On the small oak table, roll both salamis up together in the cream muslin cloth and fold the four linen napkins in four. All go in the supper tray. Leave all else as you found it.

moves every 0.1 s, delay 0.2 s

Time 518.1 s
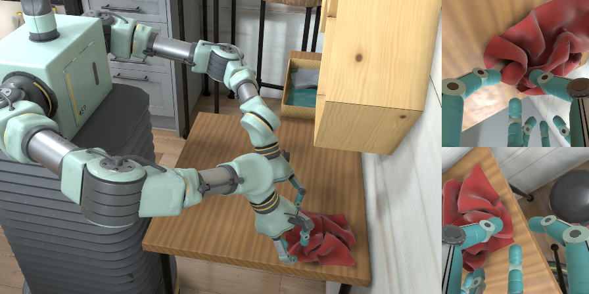C538 R538696407544590497414542469037t500474647i523513647m477513647e454619373 L538703439527587458596475510040t500528647i524486646m476486647e500645531

L500505501
L499505501
L499504501
L499504501
hold
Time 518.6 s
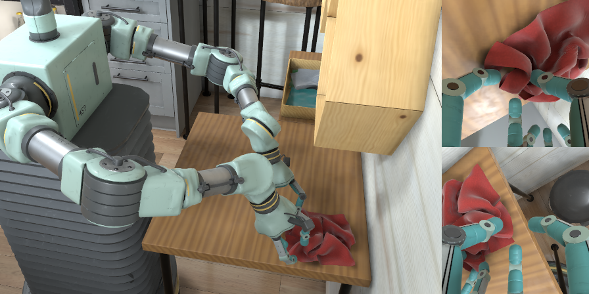C538 R538696407544590497414542469037t500474647i523513647m477513647e454619373 L538707439527587458596475510040t500528647i524486646m476486647e500648530

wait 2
L499500501
hold
L497500503
R499499502 L495500505500502500500i501500501
R500501504 L491500508500503500500
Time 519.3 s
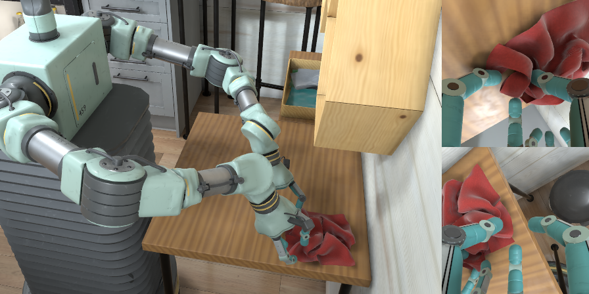C538 R538696407545590497414542469037t500474647i523513647m477513647e454619373 L538708439527587458596475510039t500528647i523486646m476486647e500649530

R500503507499500500500 L488499510500505500500
R501505509 L487499512500506500500i503498502
R500505511 L487499513500506500500
R500506511499500501500 L490499515500506500500
R500506510 L491499515500506500500i504497501
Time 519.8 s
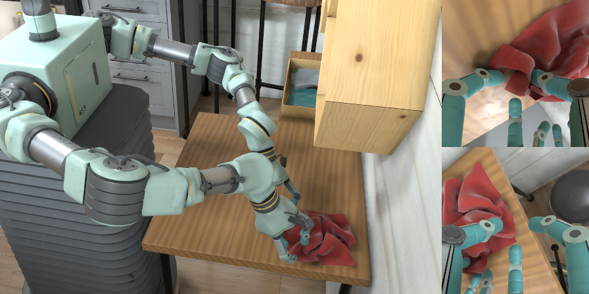C538 R538697408545589497414541469037t500474647i523513647m477513647e455620374 L535708441525587457597475506038t500528647i522487646m476486647e500649534

R501506510 L493499516500506500500
R501505510499500500500 L494499517500506500500i505497501
R501505510 L496500519500506501500i505497501
R501505510498501500500 L496500520501506501500
R500506510 L498500522501506501500i506497502
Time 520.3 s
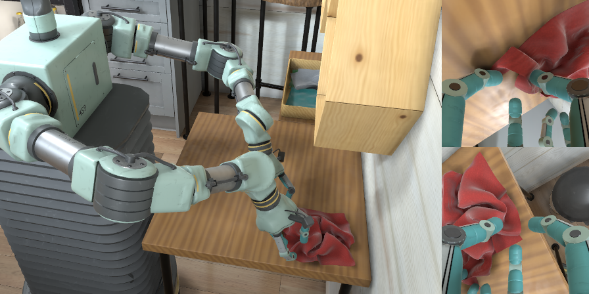C538 R539700412544590496414540468037t500474647i523513647m477513647e458621377 L532708448521587455597475497038t500528647i523487646m476486647e500649541

R500505510 L498499521501506500500i506497502
R500503507 L499499517500505500500
L499500510500503500500i507497502
L499500504
hold
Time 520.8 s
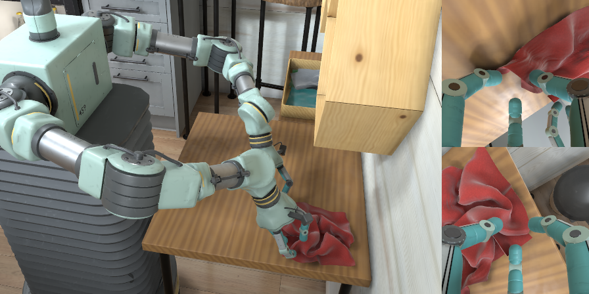C538 R539702415543590494414540468037t500474647i523513647m477513647e461622380 L531708455517587455596476489039t500528647i523486646m476486647e500648549

hold
R499503499499500500500
R499506498498500500500 Li507496502
R499510497497500500500
R499510498497501500500 Li508496502
R499508499
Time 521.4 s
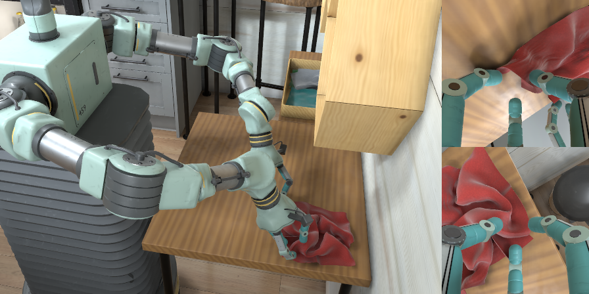C538 R539704415543590493414539468037t500474647i523513647m477513647e461623381 L531708456516587454596476488039t500528647i523487646m476486647e500648550

R499506500
R499504500
R499504500
R499503500
R499503500
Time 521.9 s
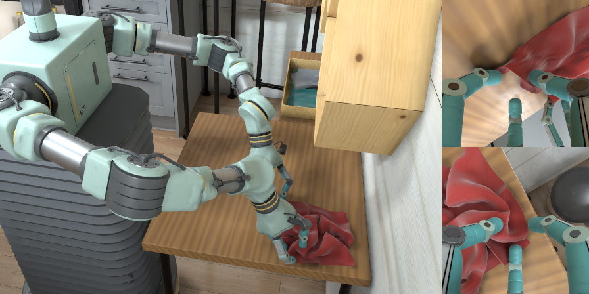C538 R539707415543590491413538468037t500474647i523513647m477513647e462625382 L531708456516587454596476488039t500528647i524486646m476486647e500648550

Li508496502
hold
hold
R494500501 L499501504500502500500
R489500501500500501500 L498501508501504500500
R484500502 L498501512501506500500
